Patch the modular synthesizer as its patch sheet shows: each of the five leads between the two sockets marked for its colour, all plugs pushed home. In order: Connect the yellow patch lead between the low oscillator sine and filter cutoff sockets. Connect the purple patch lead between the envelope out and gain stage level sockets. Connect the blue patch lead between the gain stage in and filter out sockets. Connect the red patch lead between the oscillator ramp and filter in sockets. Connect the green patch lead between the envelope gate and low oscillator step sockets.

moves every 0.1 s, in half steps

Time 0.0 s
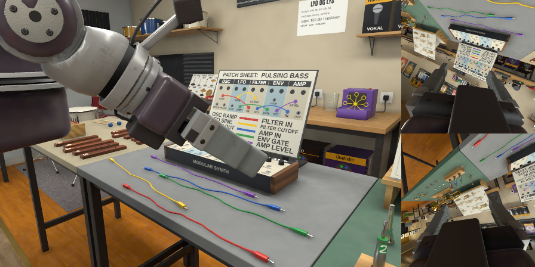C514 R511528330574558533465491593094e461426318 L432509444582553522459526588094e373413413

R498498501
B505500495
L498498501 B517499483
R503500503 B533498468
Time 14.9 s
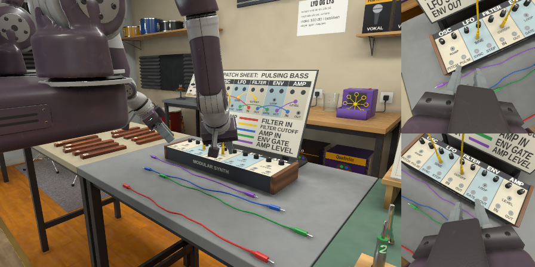C514 R517567447516577561598483495032e492458394 L471566490552581526519519404031e421458454

R516498431441474482500 L430498519514532557500
R517502435442476480500 L433502521514532557500
R521506440441476482500 L438506525513532558500
R522508446439476483500 L444508527511532557500
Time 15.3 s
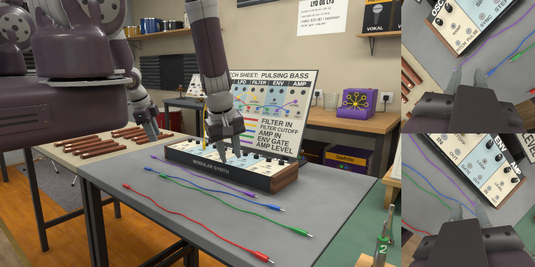C514 R521568434520594527594474523032e491451394 L458567495522594526485530406031e422453455

R523516454441476485500 L454514530510532556500e527512514
R523520460441474485500 L458518531509534557500
R525524468441474485500 L465524531509534557500
R524526476443474486500 L475528532508534555500
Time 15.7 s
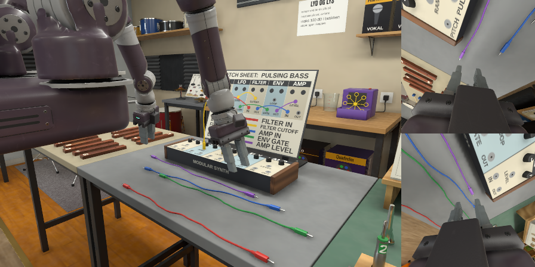C514 R526573426528595490584480550032e491455402 L450572502490595531451522416031e428457459

R524536486444472487500 L485538532510536556500
R524544496448472485500 L495544532511536551500
R519548505464480487500 L506546525510524536500
R513542510483488492500 L511542519508512519500
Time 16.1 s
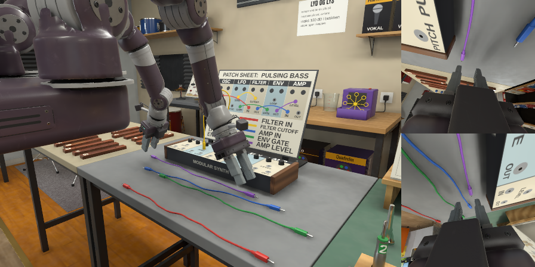C514 R531583426539586467573493568032e491471413 L450582508468586541430508429031e438473461

R505524506494494495500 L508524509505506506500
hold
hold
hold
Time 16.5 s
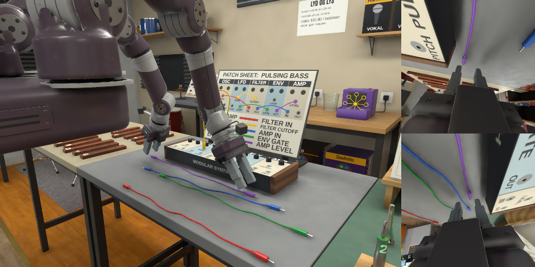C514 R531584427541585466572493569032e490476415 L451584509468585542429508430031e440477461

R506510502500500500485 L511508509500502500485
R512520507 L521518516
R509522505 L514522511
R502522501 L504522501500502500500
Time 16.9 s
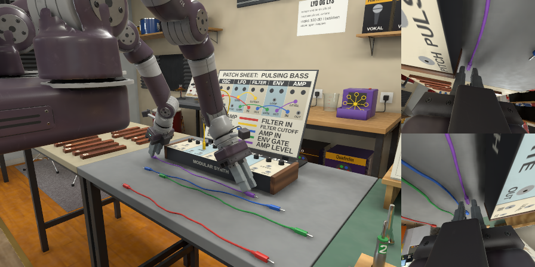C514 R533589428541585466572493569017e491480415 L454588512468585542428507431016e441482462

R498516499 L498516496
R498510499 L498514496
R500506500 L498516496
R501506498 L499514494
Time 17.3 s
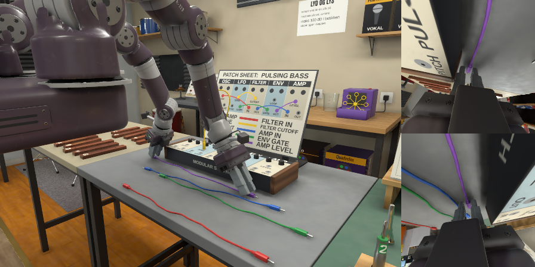C514 R532591428541584466572493569017e491483416 L454589512469585542428509431016e441483463

hold
R501502498
R501502498500500500483 L499510494501502506483
hold
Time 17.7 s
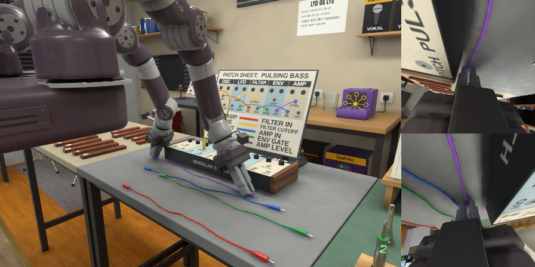C514 R532591428541584466572493569009e491483416 L454590512469585543428509431008e441484463

hold
hold
hold
hold
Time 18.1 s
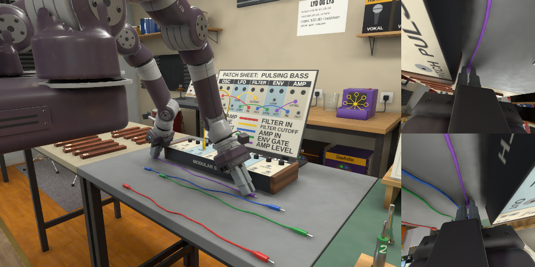C514 R533591428541585466572493569009e491483416 L454589512468584544427508432008e442484462

L493500489
L488492483e491490493
L476490472495498504500
L465492463493498509500
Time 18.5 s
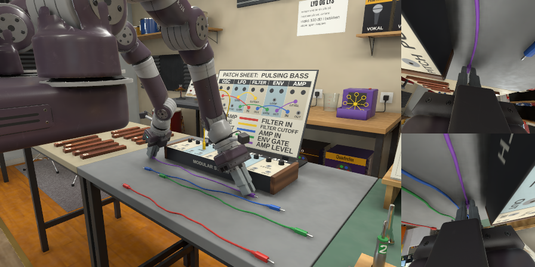C514 R533591428541584466572493569009e491483416 L450588508467585541428505431008e440482461

L469500465493500509500
L480504477495500506510
L490504487498500503508
L496502495
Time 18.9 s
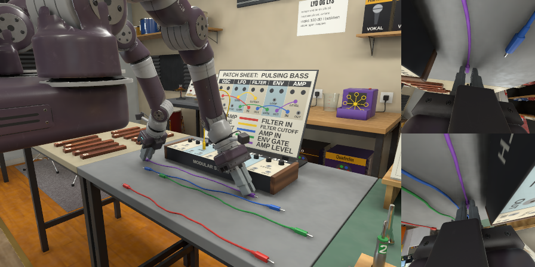C514 R533591428541584466572493569009e491483416 L447589504463585539427500431016e440481460

L500502497503500502500
L502504497505500504500
L502506497503500502500
L500506497502500501500
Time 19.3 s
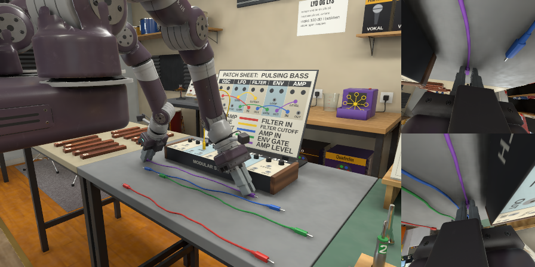C514 R533591428541585466572493569009e491483416 L447591503462583541427500431016e441483459

hold
L498502499500500500483
hold
hold
hold
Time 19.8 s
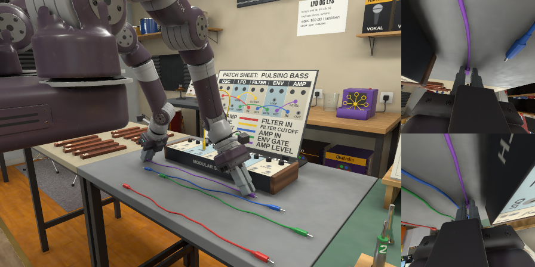C514 R533591428541585466572493569009e491483416 L447591503461583541427500431016e441484459

hold
hold
hold
hold
R495476491503502500500 L496476489498498499500
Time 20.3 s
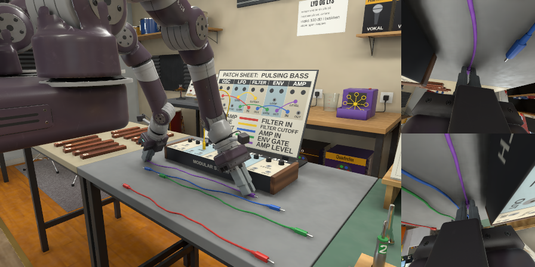C514 R533591428541585466572493569009e491483416 L447591503462583541427500431008e441484459

R489448484509506502500 L498450480496494492500
R488426480528518506500 L514426463494484472500
R487418477544528512500 L529418446490474454500
R493424482554532512500 L547424436487470445500
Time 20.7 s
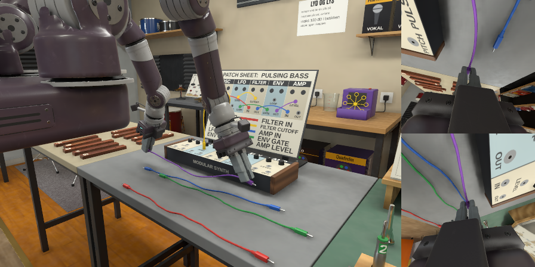C514 R531578425535591479579483558009e492464408 L450577496475591534436511424008e437465455

R503436490558534510500 L563436432485470441500
R510452497558532510500 L576450432485472441500
R514460505558530510500 L587460431487472439500
R517466511560530511500 L594468428485472438500
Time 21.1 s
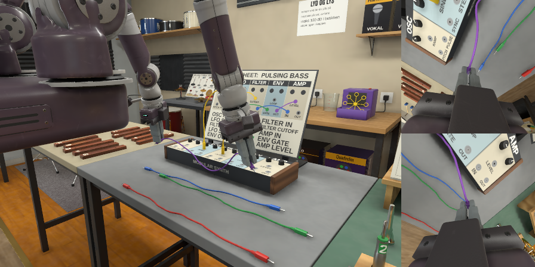C514 R533566424527595514592470527009e494450392 L466566481511596524463526411008e430451448

R519472515561528512500 L599472428484474439500
R522478520560528514500 L606478428481474440500
R524486524559528515500 L610486431478474440500
R527492531559528515500 L610494433477476442500
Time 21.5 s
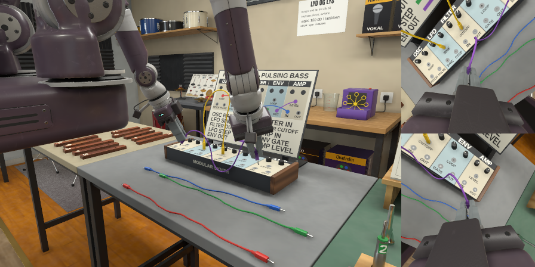C514 R538562428524584548597476495009e502449385 L489561466547587517493523403008e431451441

R529498535559528515500 L610498436479474443500
R528502539556528513500 L609502445482474445500
R530510543551528509500 L610508453484474449500
R534520551542522505500 L608518465489480459500
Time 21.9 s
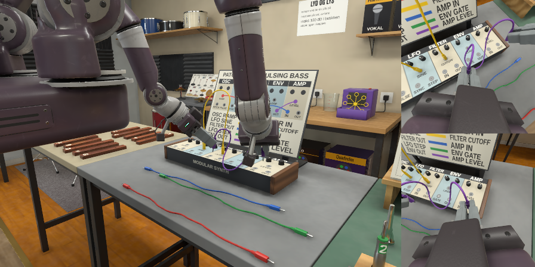C514 R545563437529562573594494468009e509461384 L514562454573565518518507402008e440464435

R531528557530516503500 L604526474493486469500
R526528551514508501500 L578526487495492484500
R518522539 L550522498
R504510521501502498500 L523510500
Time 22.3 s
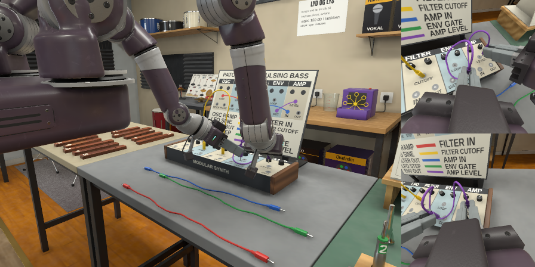C514 R551569448533552579592500461009e512474389 L532569451580556521526500403008e448478432

R498502506 L504500498
hold
R497498500
hold
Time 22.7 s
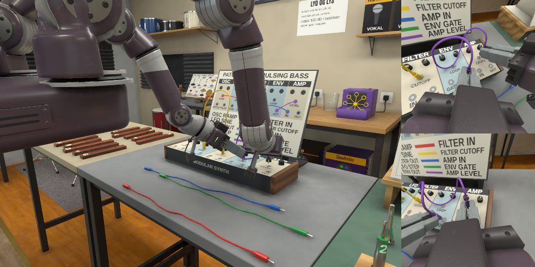C514 R551570449534552579592500460009e511475389 L533569451580555521525500403008e448479432

hold
hold
R497496500
hold
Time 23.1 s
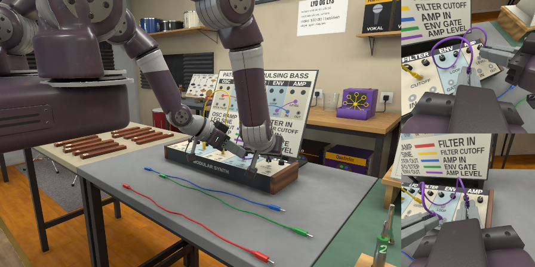C514 R551570449534552579592500460009e511475389 L533569451580556521525500403008e448479432

hold
hold
R498504499 L497504500
R500508497 L496510499
R500510497 L496512499
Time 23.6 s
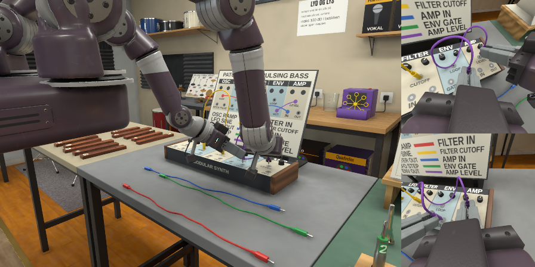C514 R551571449534552579592500460009e512476389 L532570451580556521525500403008e449480432

R498508499 L497508500
R497506500 L497508500
R497506500 L497506500
hold
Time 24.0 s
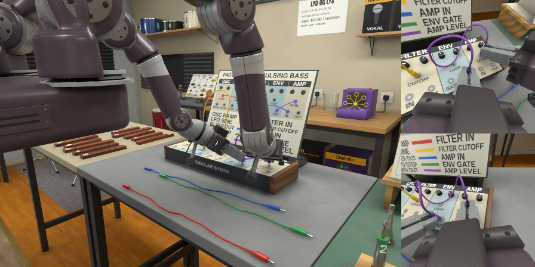C514 R552573449534551579592500460009e512478389 L532572451581555521526500403008e449482432

L497504500
R497502500
hold
R497504500 L497504500
R496510499 L496510499
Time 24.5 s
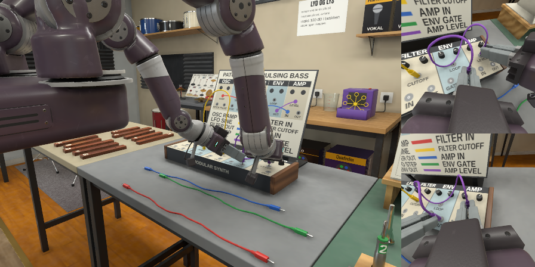C514 R552573449534551579592500460009e512478389 L532572451581555521525500403008e449482432

R496516499 L496518499
R497520498 L496522499
R495522496 L494522498
R497522498 L496522499
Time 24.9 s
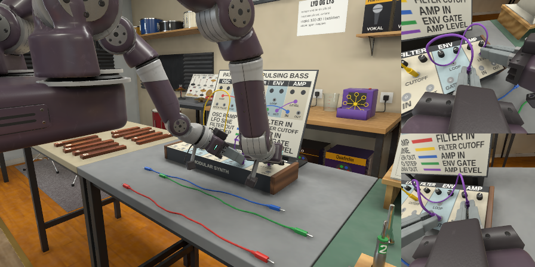C514 R551575449535550580592500460009e513481389 L532574451582553522526500403008e449485432

R497518498 L496520499
R498504499 L497504500
R499496502 L497498500
R499498502
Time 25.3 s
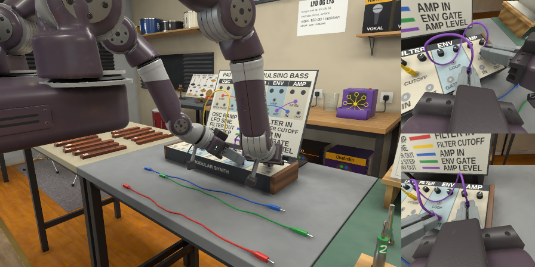C514 R551575449534552579592500460009e512480390 L532575451581555521525500403008e449484432

L498500499
R498500499
hold
hold
R500500500500500500510 L498502499500500500510
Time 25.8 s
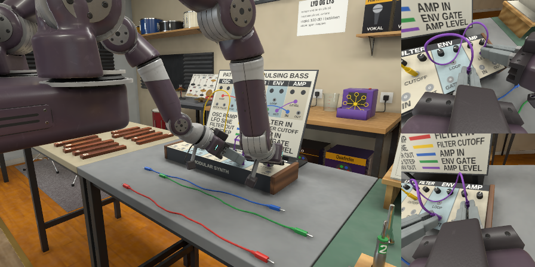C514 R551575449534551579592500460009e512480390 L532575451581555521526500403008e449484432

R500500500500500500507 L497502500500500500507
hold
hold
R490490490 L485490496
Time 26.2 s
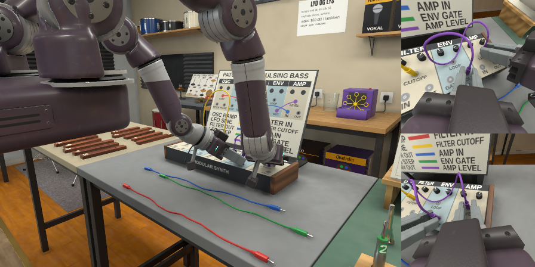C514 R552576449534551579592500460016e513480390 L532575451580555521526500403015e449485432

R480480470 L462480493
R475472448497498500500 L435472493500502503500
R473468431491494498500 L411468497501504506500
R472470425481486495500 L398470507502508517500
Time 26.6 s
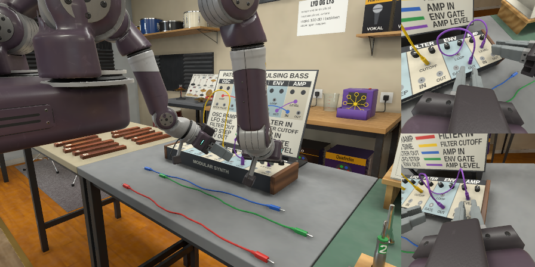C514 R547571438533554578593498462016e512472384 L520570450580557520524501403015e444475432

R475476428465476493500 L395476517504516531500
R482482435452470490516 L398484524505522542516
R487486442447468487500 L401490530507522546500
R490492447447468484500e490464497 L406494533508522549500e469444524
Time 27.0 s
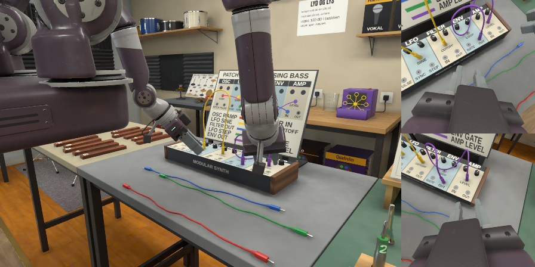C514 R544566423524574563597482484032e511457378 L498566454563576513509510401031e435459438

R492496451445468483500 L409496536511522551500
R494498455444470484500 L412500538512522553500
R496502459444470484500 L415504538511522554500
R498508463444470484500 L421508540510522556500
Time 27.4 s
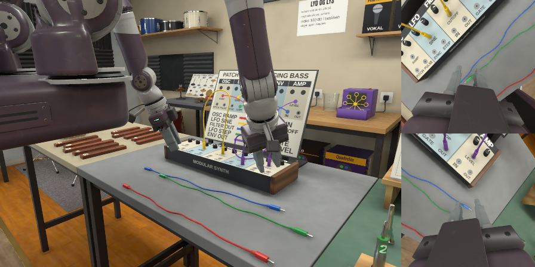C514 R543566414523591535594470516032e506450380 L479566462533594512486517402031e434449443

R499512469443470486500 L425512541511522557500
R501514473443470486500 L429514539510522556500
R501516476443470489500 L433516537511522554500
R501520483443470489500 L440522535510522553500
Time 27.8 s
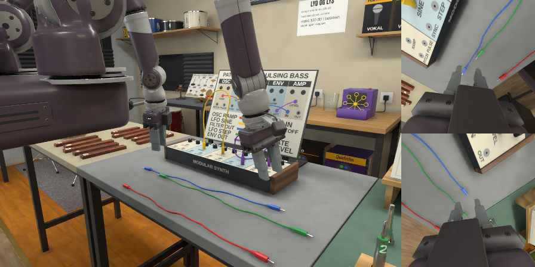C514 R543570408528596501584475548032e503452388 L464570471496599517464514408031e443449449

R501524488443468489500 L448526531511524551500
R505530494444466487500 L455532528512524550500
R506538499447466484500 L463538525513524548500
R504544505457472484500 L474544518511520539500
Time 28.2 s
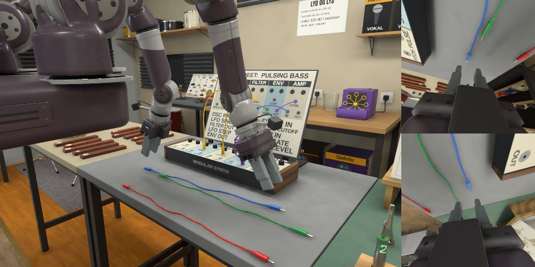C514 R544577406540587472567493574032e501463401 L455577477465590527445504417031e451462450

R503544510471482488500 L485546509509512525500
R501532508485490493500 L493534502506506512500
R498516503 L496516499
R499502502501498498500
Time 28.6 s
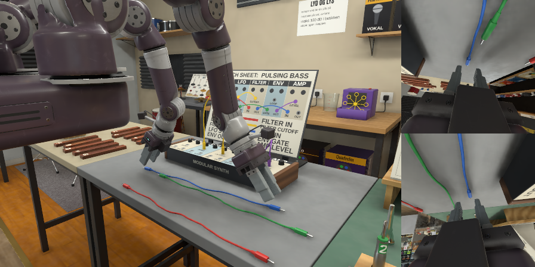C514 R544584408547580463560501580032e499474407 L453584478456584533440500420031e454472449

hold
hold
R505510504500500500485 L500510503500502500485
R509520507 L504520505
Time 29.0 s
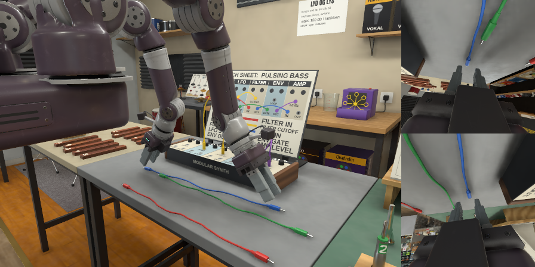C514 R545585408547581464560500580018e500475407 L453585478456584533439500420016e454473449

R506524505 L502524504
R502522501501500498500 L500522500
R497516500 L498516499
R496510499 L498510499
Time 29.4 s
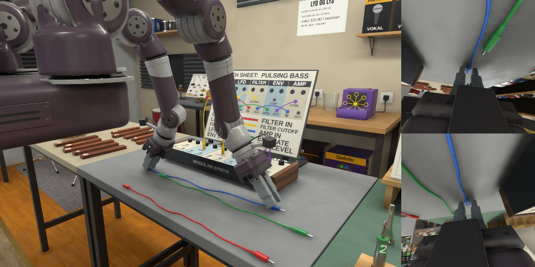C514 R546590409547580464560500580017e500480407 L454590479456583533439500421016e455478449

R498506499 L498506499
R498504499 L498504499
hold
hold
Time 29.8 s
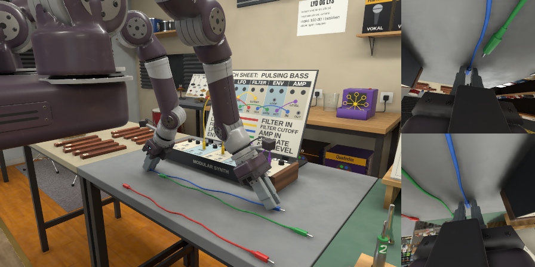C514 R546591409548580464560499580017e500481407 L454591479456583534439500421016e455479449

R498502499500500500483 L497504500498500499483
hold
hold
hold
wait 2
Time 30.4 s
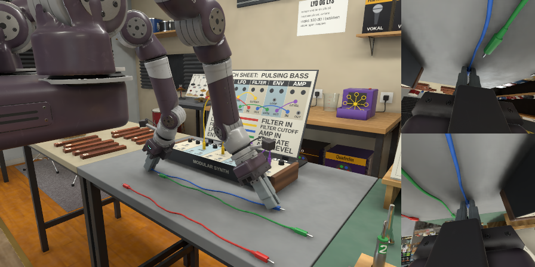C514 R546591409548580464560499580009e500481407 L454591479457584533439501421008e455479449

R494476495503502502500 L498476496498500499500
R487448490509506505500 L501448493498496493500
R479426491525520510500 L511426489494486475500
R475418493542534515500 L519420482489476459500
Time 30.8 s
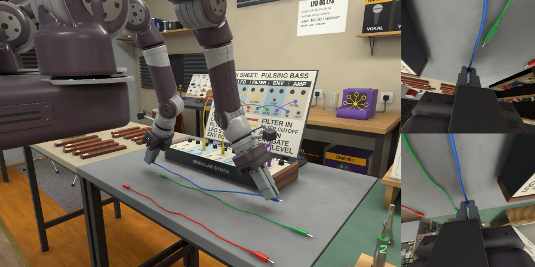C514 R544582408543585470565494576009e500469404 L455582478463588530443504418008e452467449

R476424499552540515500 L529426479488472450500
R479440507555540514500 L536440480488472447500
R481454515556538513500 L545452482487472445500
R481462521557538514500 L550460481489472443500
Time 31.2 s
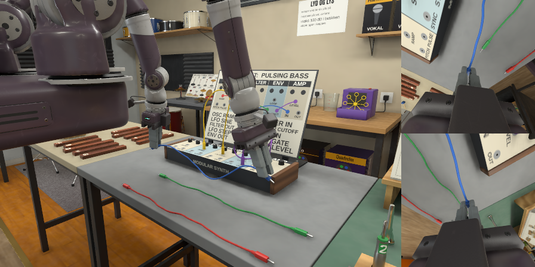C514 R539569410528596496585477548009e500451392 L463568473495598518464515408008e442448450

R482466527559538513500 L557466479490472441500
R484472531557536511500 L561472477490472441500
R486478535557536514500 L564478476490474441500
R488484539559536515500 L567484479491474440500
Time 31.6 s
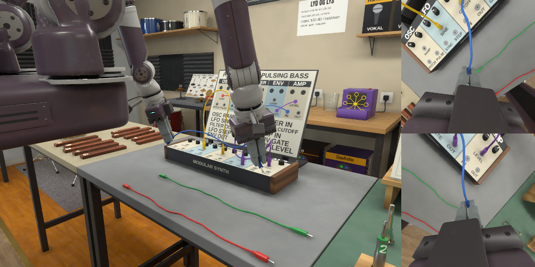C514 R536563416523593530596473511009e501445383 L477562468534593513491517402008e434445448

R491490544557536514500 L572490482490474441500
R493496548557538514500 L575494485490472441500
R498502554559538513500 L579500486491472443500
R503508558557538509500 L584508489496474446500
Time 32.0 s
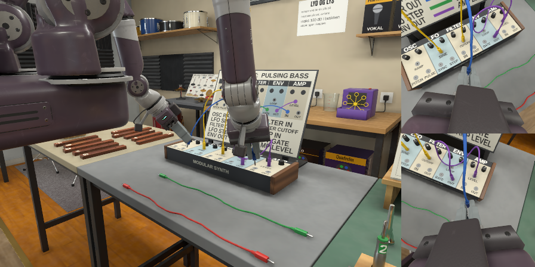C514 R535563427526576559596487475009e504452382 L493561465566573518518508402008e436454445

R511518567549534505500 L591520497498476453500
R518528575539528502500 L594528502499480462500
R517530563522516502500 L575528508500490480500
R513524545 L549524508501496493500
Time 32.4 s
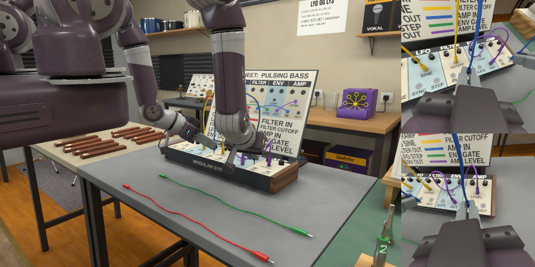C514 R539569442537559572589500455009e505467390 L513567466580554527532500405008e445471442

R506512522 L522512504
R501502506501500498500
L498498499
L498498499
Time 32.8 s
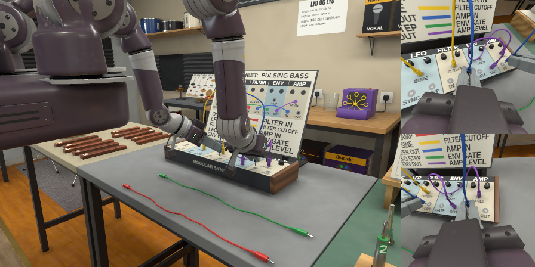C514 R540570444537558572589500454009e505469391 L516569466580553527532500405008e446474442

hold
hold
hold
hold
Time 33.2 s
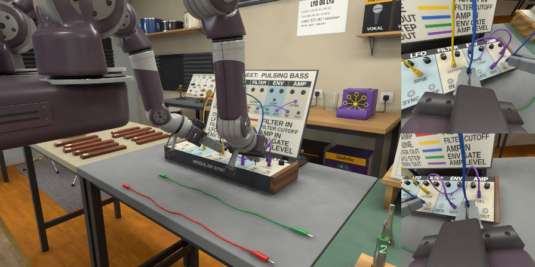C514 R540570445537558572589500454009e505470391 L516569466580553527532500405008e446474442

hold
hold
R497502500 L499504502
R498508503 L500510503
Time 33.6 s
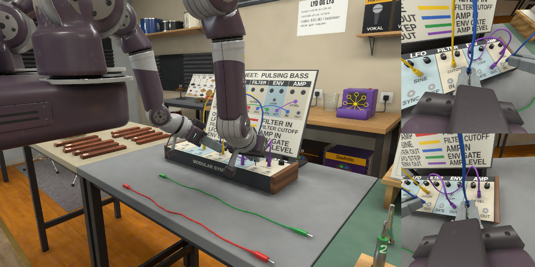C514 R540571445537558572589500454009e505470391 L516569466580553527532500405008e446474442

R498510503 L500510503
R497510500 L499508502
R497508498 L498508499
R497506498 L497508498
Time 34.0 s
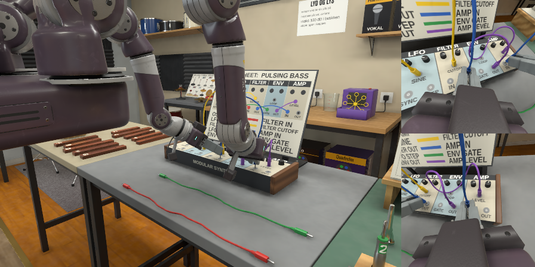C514 R540573445537558572589500454009e505472392 L517572467580553527532500405008e447477442

hold
R497502500
hold
hold
R498508499 L497510498
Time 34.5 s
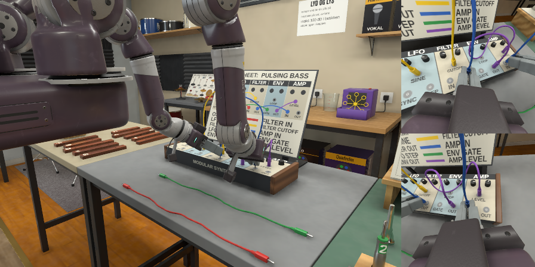C514 R540574445537558573589500454009e505473392 L517572467580553528532500405008e447477442

R497516498 L496518499
R497520498 L496522499
R495520496 L494520498
R497520498 L494520498
